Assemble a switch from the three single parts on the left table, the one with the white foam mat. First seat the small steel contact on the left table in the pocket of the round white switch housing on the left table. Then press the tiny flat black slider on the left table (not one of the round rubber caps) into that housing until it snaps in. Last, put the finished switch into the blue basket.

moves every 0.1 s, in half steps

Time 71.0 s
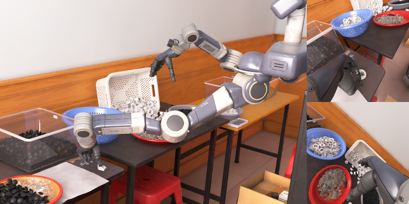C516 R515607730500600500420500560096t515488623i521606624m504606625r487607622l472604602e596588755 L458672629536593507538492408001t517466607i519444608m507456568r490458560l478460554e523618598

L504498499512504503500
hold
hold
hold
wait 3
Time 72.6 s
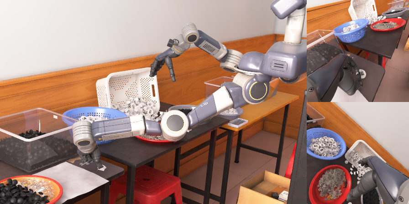C516 R515607730500600500420500560096t515488623i521606624m504606625r487607622l472604602e596588755 L459672629533593518532507406001t517466607i519444608m507456568r490458560l478460554e523618598

L502496500502502500500
hold
hold
hold
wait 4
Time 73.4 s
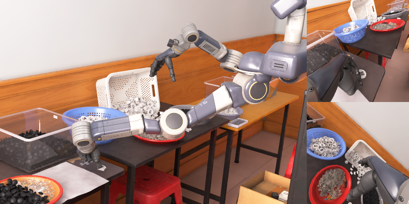C516 R515607730500600500420500560096t515488623i521606624m504606625r487607622l472604602e596588755 L458672629533593518532507405001t517466607i519444608m507456568r490458560l478460554e522616599

L504498500500498500500
L504500500
L504500500500498500500
hold
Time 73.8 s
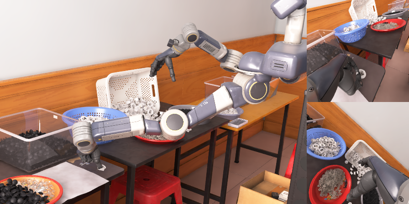C516 R515607730500600500420500560096t515488623i521606624m504606625r487607622l472604602e596588755 L458672629533593519533507406001t517466607i519444608m507456568r490458560l478460554e522617598

hold
hold
Lt500499500i500501500
Lt500501500i500499500
Lt500503500i500498500
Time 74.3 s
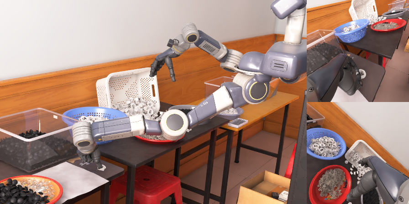C516 R515607730500600500420500560096t515488623i521606624m504606625r487607622l472604602e596588755 L458672629533593518533507406001t517466607i519444608m507456568r490458560l478460554e522617598

Lt500505502i500496500
Lt500505501i499495500
Lt500504501
Lt500503499i500497500
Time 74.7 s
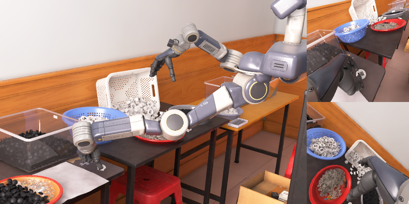C516 R515607730500600500420500560096t515488623i521606624m504606625r487607622l472604602e596588755 L458672629533593518533507406009t518471607i518439608m507456568r490458560l478460554e522617598

Li500499500
hold
Lt500498500i500499500m500500502r500500502l500500502
Lt500497500m500500503
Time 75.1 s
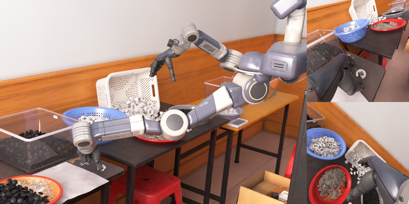C516 R515607730500600500420500560096t515488623i521606624m504606625r487607622l472604602e596588755 L458672629533593518533507406010t518472607i518438608m507456569r490458560l478460555e522617598

Lm500500503l501501502
Lr500500502l500500502
L504490499500496502500l500500501
L508482499500492504500r500501501l500500501
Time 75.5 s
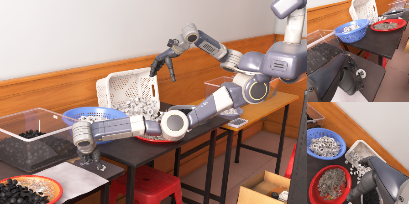C516 R515607730500600500420500560096t515488623i521606624m504606625r487607622l472604602e596588755 L458672629532593519534507406008t518470607i518437608m507456571r490459563l478460557e523618597

L508486499499480506500m500500502r500501501l501500501
L506490499499470506500t500496500i500505500m499500503r500501503l501500502
L506492499499466508500t500495500
L506492499499466510500i500505500m500500501
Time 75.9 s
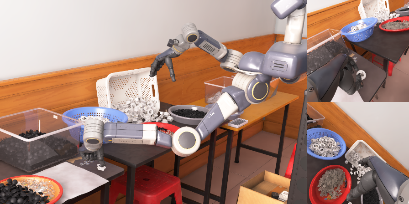C516 R515607730500600500420500560096t515488623i521606624m504606625r487607622l472604602e596588755 L459669629524594523551508415003t518467607i518440608m506456574r490460566l479461559e534630591

L504494499499464510500
L504494499497464508500t500499500
L504496499497466508500t500503499i500501499e543534495
L504496500497466508500t500500498i500503498m500500499r500500498l500500499
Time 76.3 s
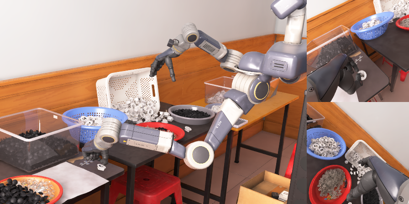C516 R515607730500600500420500560096t515488623i521606624m504606625r487607622l472604602e596588755 L459669629511596526572511431000t518465606i518443608m507456574r490460566l479461559e545640589

L504496500495466507500t500498500i500500499m499500500r500500499l500501500
L502498500495466507500t500499500i500502500
L502498498495466507500t500498499i500503499m500500497r500500498l500500498
L502498498493466507500t500498499r500500497l501500497
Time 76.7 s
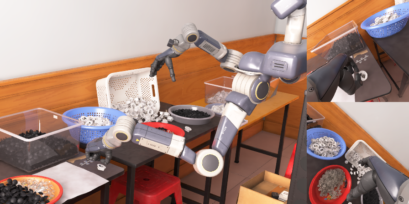C516 R515607730500600500420500560096t515488623i521606624m504606625r487607622l472604602e596588755 L459668628498597524587514452000t518464605i519445607m506456573r490460565l478461559e554647592

L502498500493466505500t500499501i500498501m500500501r500500501l500500501
L502498500493466505500m500500502l500500502
L502500500493464505500m500500502l500500502
L502500500491464505500m500500501r500500501
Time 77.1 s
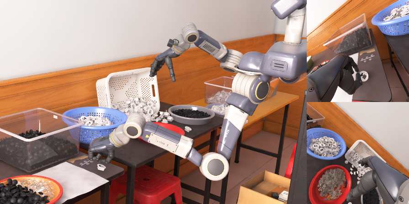C516 R515607730500600500420500560096t515488623i521606624m504606625r487607622l472604602e596588755 L458668628489598518596516476000t518463606i519443608m506456573r490460565l478461559e559651596

L502500502491466505500m500500501
L502500500491466505500e508508515
L502502500492466503500
L500500500492464503500
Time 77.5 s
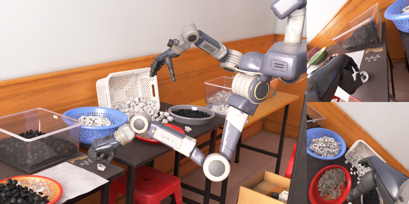C516 R515607730500600500420500560096t515488623i521606624m504606625r487607622l472604602e596588755 L458669628482598508598518500000t518463606i519443608m506456574r490460566l479461559e562653600

L502502502492464503500
L502502502492466503500
L500502500492468501500
L500502500492472501500
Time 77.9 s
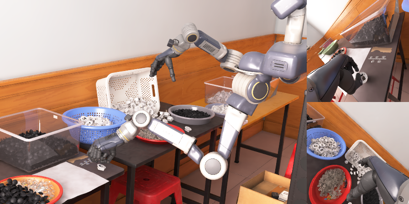C516 R515607730500600500420500560096t515488623i521606624m504606625r487607622l472604602e596588755 L458670627480598497595520524000t518463606i519443608m506456574r490460566l479461559e560654604

hold
L502500500498496500500
hold
hold
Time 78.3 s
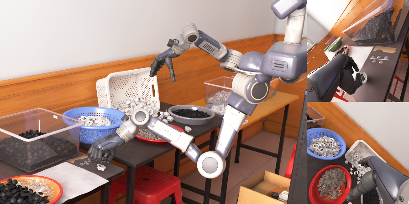C516 R515607730500600500420500560096t515488623i521606624m504606625r487607622l472604602e596588755 L457670627480598494593521530000t518463606i519443608m506456574r490460566l479461559e558653605

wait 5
L502502500
L502508502500498500500
L502510502
L502506502
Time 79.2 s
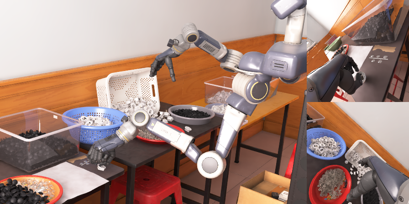C516 R515607730500600500420500560096t515488623i521606624m504606625r487607622l472604602e596588755 L457672628481598493593520531000t518463606i519443608m506456574r490460566l479461559e559653605

L502504502
L502504500
L502504500
L502506500
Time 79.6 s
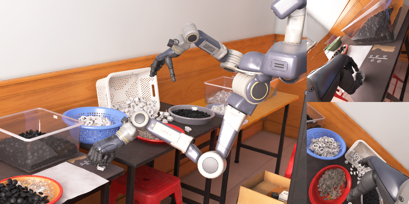C516 R515607730500600500420500560096t515488623i521606624m504606625r487607622l472604602e596588755 L457673628480598493593521531000t518462606i519443608m506456574r490460566l479461559e559654606

L502508500t500501501
L502510498
L502512498i499500500
L502514498t500502502
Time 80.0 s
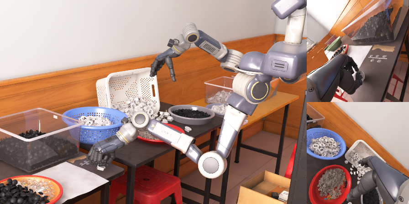C516 R516607730500600500420500560096t515488623i521606624m504606625r487607622l472604602e596588755 L457673628480598494593521531000t517462605i519442608m506456574r490460566l479461559e559654606

L502514498
Lt500503503i500501500
hold
Lt500504504
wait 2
L502516498t500505504
L502518498t500505505i500502500
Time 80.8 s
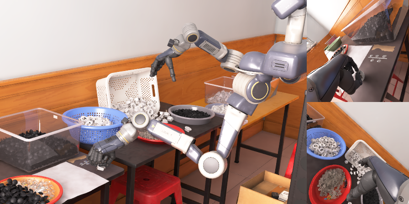C516 R516607730500600500420500560096t515488623i521606624m504606625r487607622l472604602e596589755 L457673628480598494593521531000t517462604i518442608m506456574r490460566l479461559e559654606

L502520498
L502522498t500506505
Lt500504503i500502499
Lt501500501i501504498m500500498r500500498l500499499
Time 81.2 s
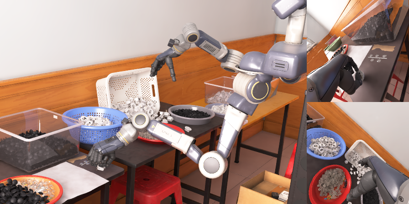C516 R516607730500600500420500560096t515488623i521606624m504606625r487607622l472604602e596589755 L457674628479598493593522531000t517462604i518442608m506456574r490460566l479461559e560654606

Lm500500497r500500497l501500497
Lm500500497r500500497l501499497
Lm500500497r500500497
Lm500500497r500500497l500500498
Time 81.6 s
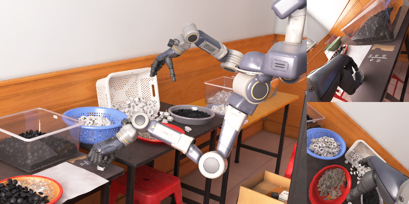C516 R516607730500600500420500560096t515488623i521606624m504606625r487607622l472604602e596589755 L457674628479598493593522531000t518461602i519443607m506456570r490460562l479460556e560654606

L504516499m500500497r500500497l500500498
L504508499
L504498499m500500497r500499498l500499498
L502490500
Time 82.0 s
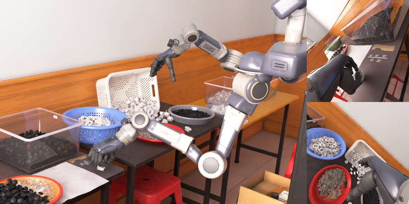C516 R515607730500600500420500560096t515488623i521606624m504606625r487607622l472604602e596589755 L457673628480598493593521531000t518461604i519443607m506456567r490460559l479460554e559654606

L504484500500502500500t500500501m500499497
L502482500498512500500t500498499r499499499l500499499
L502484498496522498500t500498499i500501500r500499499e496494483
L502488500495530495500t500499500i500500501m500501501l501500500
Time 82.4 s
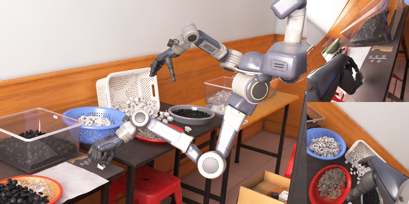C516 R515607730500600500420500560096t515488623i521606624m504606625r487607622l472604602e596588755 L457671628481598494595520525000t518462605i519445607m506455564r490459558l478459553e559653604

L504492500493534495500t500501500i500499500r500501501l500501501
L502494500493536495500t500503500i500497500r500501501
L504494502493536495500t500504500i500496499
L504494502493534495500t500509501i499490500m500500503r500500502l500500502
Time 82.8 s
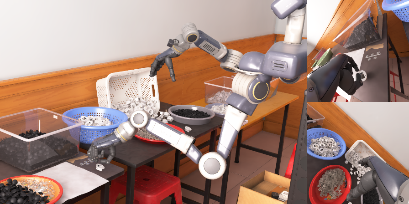C516 R515607730500600500420500560096t515488623i521606624m504606625r487607622l472604602e596588755 L458670628483598493599516496000t518465605i519442607m506456565r490459559l478460553e559652601

L504494502492534497500t499516502i498483500m500500506r500500504
L504496502492536497500i498485501m500500506r500500504
L506498501492536497500t498509500m500500505r500500504l500500502
L506498501492534497500i499497500m500500503
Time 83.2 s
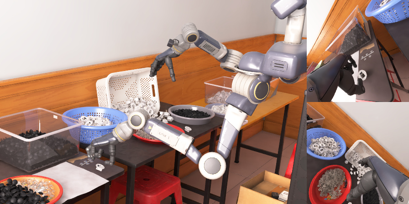C516 R515607730500600500420500560096t515488623i521606624m504606625r487607622l472604602e596588755 L458669628484598491594513469024t517480607i517425608m506457572r490460563l478460556e558651597

L504498502490534499500r500500502
L504498502490536501500t500501500m500500501r500500502l500500502e489486476
L506498503492536501500
L506500501492534501500l501501502
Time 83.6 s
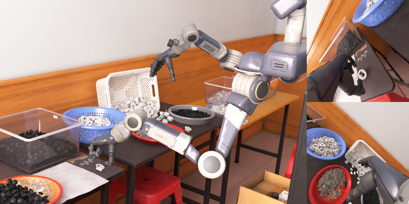C516 R515607730500600500420500560096t515488623i521606624m504606625r487607622l472604602e596588755 L459669629481598488582509444026t516482607i516425607m506457574r490460566l478460558e556648593

L506500503492534501500l501501502
L506500503492536501500l501501501
L506500503492536501500
L506500501492534503500
